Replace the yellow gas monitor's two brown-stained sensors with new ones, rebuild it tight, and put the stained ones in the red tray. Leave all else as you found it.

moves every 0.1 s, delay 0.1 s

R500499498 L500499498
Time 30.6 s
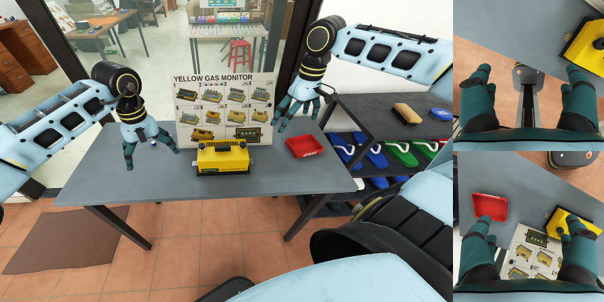C548 R555577357500600500411500455112t519434631i519566631m481566631r481434631e604527298 L448591334500600500589500545112t519566631i519434631m481434631r481566631e413548266 E473547

hold
R503501497500498501500
R508504496499495501500e505508497
R512509494499490503500e509515495 L499500499
R514515492498486504500e511521494
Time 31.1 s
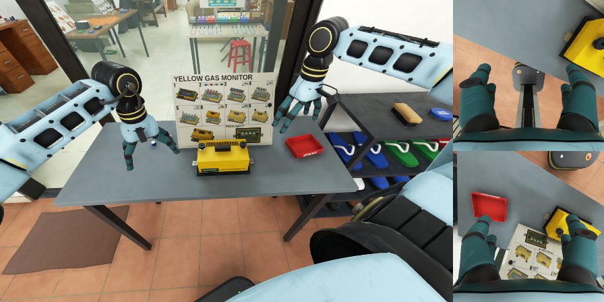C548 R557578356499600499412499452112t519434631i519566631m481566631r481434631e605528297 L448591333500600500589500545112t519566631i519434631m481434631r481566631e413547266 E473547

R511520489497480506500e512529494
R504526487496473507500
R492530485496466509500e505543503
R478531484497459509500
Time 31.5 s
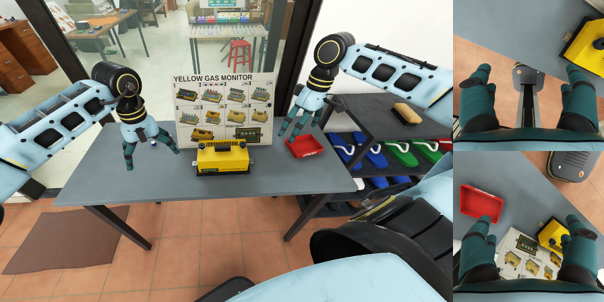C548 R559585354492600495427491432112t519434631i519566631m481566631r481434631e609538295 L447591334500600500589500545112t519566631i519434631m481434631r481566631e413548266 E473547

R462529483499452510500e490551516
R448524483502446510500e480547523
R437516484504441508500e471533530
R430507484507439506500e462529536
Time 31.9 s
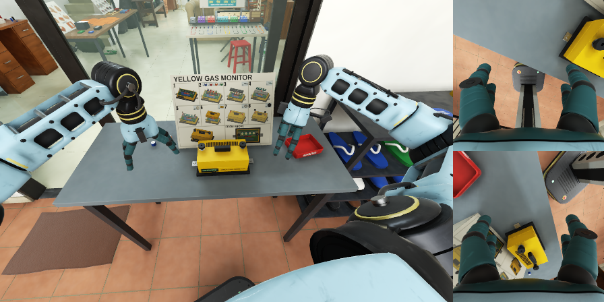C548 R547595349486598487476484404112t519434631i519566631m481566631r481434631e607554299 L447591334500600500589500545112t519566631i519434631m481434631r481566631e412548266 E473547

R429498485509439504500e457519538
R434491484511442501500e456508536
R442487485512447499500e458499532 L500499498
R452486486512454497500e461494527
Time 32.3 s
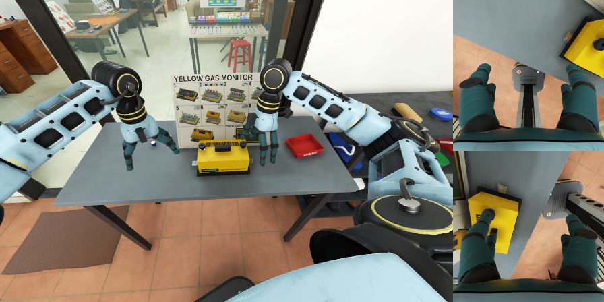C548 R524595344492599489544493410112t519434631i519566631m481566631r481434631e594562312 L448591334500600500589500545112t519566631i519434631m481434631r481566631e413548266 E473547

R462487488511462496500e468491521
R473489491508472496500e476491515
R484492494506482497500
R492495497
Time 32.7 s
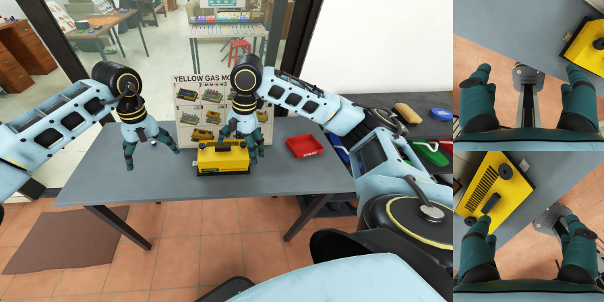C548 R512591341500600498577499437112t519434631i519566631m481566631r481434631e583560320 L448591334500600500589500545112t519566631i519434631m481434631r481566631e413548266 E473547

hold
hold
hold
hold
hold
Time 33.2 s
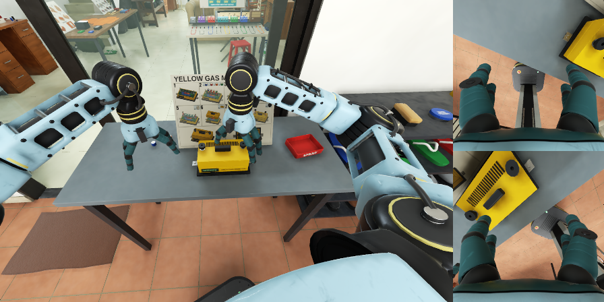C548 R511590341500600500580500440112t519434631i519566631m481566631r481434631e581559321 L448591334500600500589500545112t519566631i519434631m481434631r481566631e413548266 E473547

R500499497
hold
R499499497
hold
R499499498
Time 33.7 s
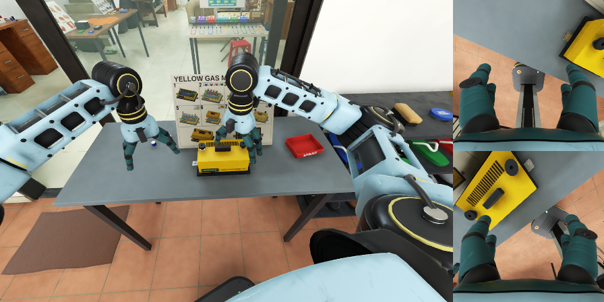C548 R511590340500600500580500440112t519434631i519566631m481566631r481434631e581559321 L448591334500600500589500545112t519566631i519434631m481434631r481566631e413548266 E473547

hold
hold
R495501497t500512500i500488500m500488500r500512500 L501500496500508500500t500488500i500512500m500512500r500488500
R489503494e492497504 L502501494500517500500
R477508490t500511500i500489500m500489500r500511500e486495507 L504503490500532500500t500489500i500511500m500511500r500489500
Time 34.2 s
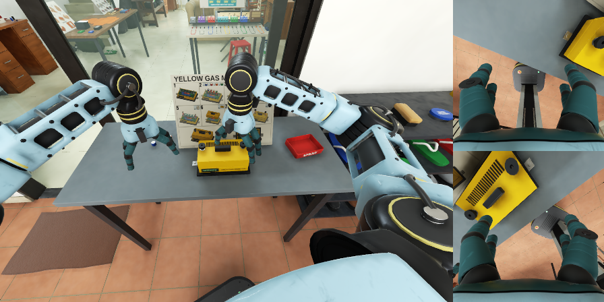C548 R510591340500600500580500440105t519440632i519561632m481561632r481439632e581559321 L448591333500600500591500541106t519560632i519439632m481439632r481561632e413548266 E473547

R467512486t500510499i500490499m500490499r500510499e478491510 L505504486500543500500t500489499i500510499m500510499r500490499
R460514483t500511500i500489500m500490500r500510500e471496511 L507505484500552500500t500489500i500511500m500511500r500489500
R460514483t500511500i500489500m500489500r500511500e468501510 L507505483500555500500t500489500i500511500m500511500r500489500
R467512486t500512500i500489500m500489500r500511500 L508505483500557500500t500488500i500512500m500512500r500488500
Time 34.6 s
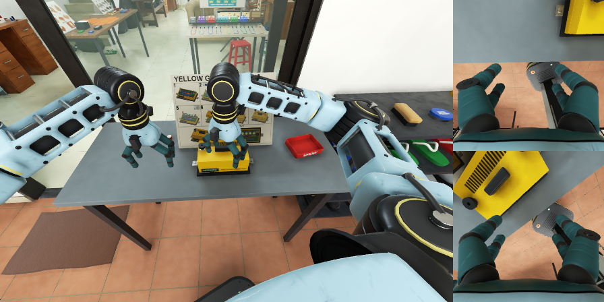C548 R500595336501600500580499440078t519454631i519548631m481548631r481452631e574557324 L450593329499600500600501493079t519546631i519452631m481452631r481548631e411548265 E473547

R477508489t500512500i500489500m500489500r500511500 L509505483500557499500t500488500i500511500m500511500r500488500
R487504493500500501500t500511500i500489500m500489500r500511500 L509505483500557499500t500488500i500511500m500511500r500489500
Rt500512500i500489500m500489500r500511500 L509506483499557500500t500488500i500512500m500512500r500488500
Rt500512500i500488500m500488500r500512500 L508506483500557500500t500488500i500512500m500512500r500488500
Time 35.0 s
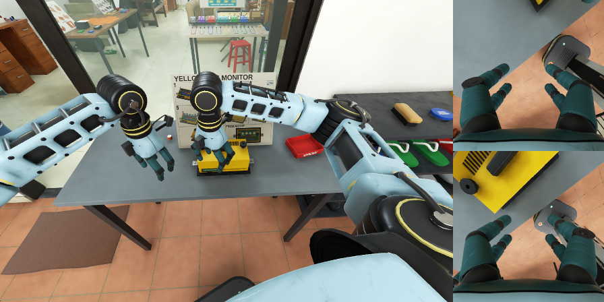C548 R492597333500600500580500440053t519467631i519536631m481536631r481464631e567558326 L453594324500600501574500433052t519532631i519464631m481464631r481536631e408549263 E473547

Rt500511500i500488500m500488500r500512500 L508505483499557500500t500489500i500512500m500512500r500488500
Rt500506500i500489500m500489500r500511500 L508505483500556500500t500495500i500511500m500511500r500493500
Rt500504500i500494500m500494500r500506500 L507505484499554500500t500497500i500506500m500506500r500494500
Rt500503499i500497499m500497499r500503499 L506504487500545500500t500498499i500503499m500503499r500497499
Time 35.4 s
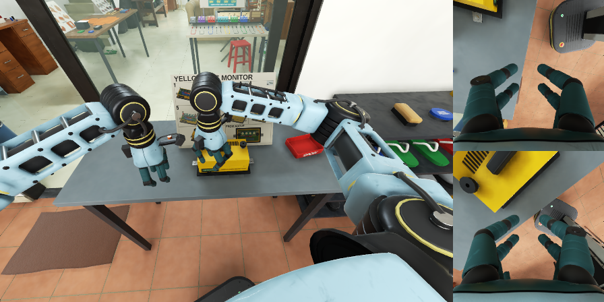C548 R492597333500600500580500440028t519479631i519523632m481523632r481477632e566558326 L456596319500600501518501402028t519521631i519477631m481477631r481524631e406550261 E473547

Rt500507498i500491497m500491497r500509497 L505503490499534500500t500493498i500508497m500508497r500490497
Rt500500499i500498500m500498500r500502500 L503501493500520500500t500499500i500501500m500501500r500498500
Rt500498500
Rr500498501 L500500498t500503501i500498501m500498501r500502501
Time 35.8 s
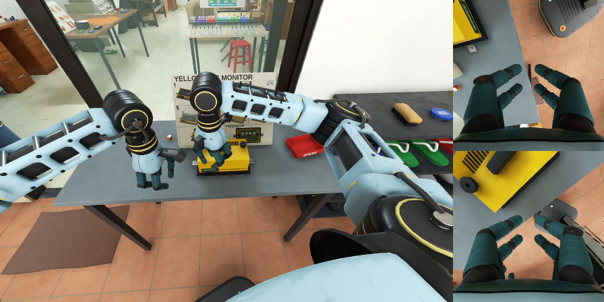C548 R492597333500600500580500440019t519482630i519518630m481518630r481482630e566558326 L457597316500600500480500402020t519518630i519482630m481482630r481518630e405551260 E473547

hold
Rt500500501i500501500
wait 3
L500499498
hold
hold
L500499498
hold
hold
B503501496
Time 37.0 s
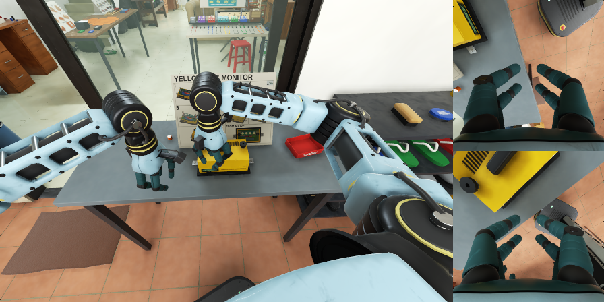C548 R492597333500600500580500440024t519480631i519520631m481520631r481480631e566558326 L457597315500600500479500402024t519520631i519480631m481480631r481520631e404551260 E473547

B511503485
B522506469
B533509452
B543510440
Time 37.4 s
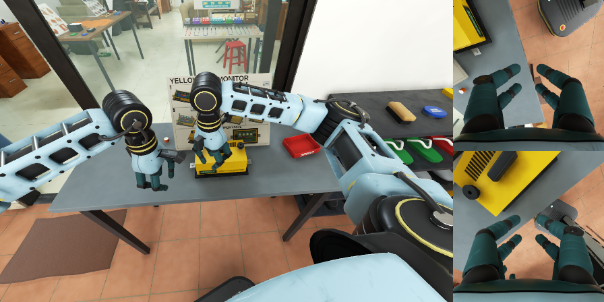C547 R492597334500600500580500440024t519480631i519520631m481520631r481480631e565558327 L457597316500600501479501402024t519520631i519480631m481480631r481520631e404551262 E473547

B549511431
B552512427
B551512427
B548511433
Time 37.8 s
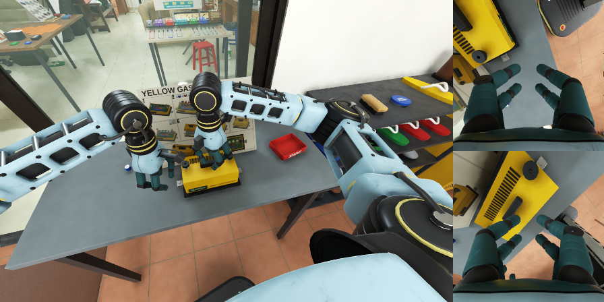C548 R492598333500600500580500440024t519480631i519520631m481520631r481480631e567558326 L457598316500600500479500402024t519520631i519480631m481480631r481520631e405551260 E473547

B541510442
B531508455
B520505471
hold
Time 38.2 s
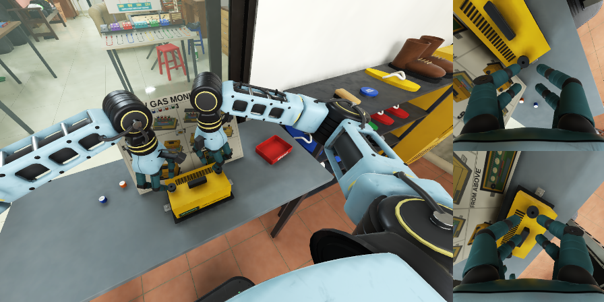C548 R492598333500600500580500440024t519480631i519520631m481520631r481480631e567558325 L457598315500600500479500402024t519520631i519480631m481480631r481520631e405551259 E473547

hold
hold
hold
hold
